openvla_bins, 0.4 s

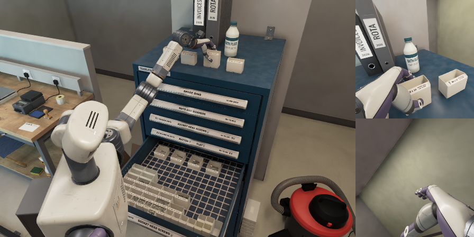R -53 150 262, 65 -41 64, 74 16 -65, 96, tips 15 -12 123, 21 106 124, 4 106 125, -13 107 122, -28 104 102. L 187 -331 1360, 57 69 45, -46 72 -51, 37, tips 16 -19 124, 21 -73 125, 4 -70 125, -12 -67 122, -28 -90 109. Base. Camera 1277, -2 -80 -60

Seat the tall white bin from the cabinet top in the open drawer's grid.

128 128 128 128 128 128 255 128 128 128 128 128 128 128 128 128 128 128 128 128 128 128 126 114 115 128 128 128 60 128 128 128 128 129 128 128 128 128 128 128 128 128 128 128 128 128 128
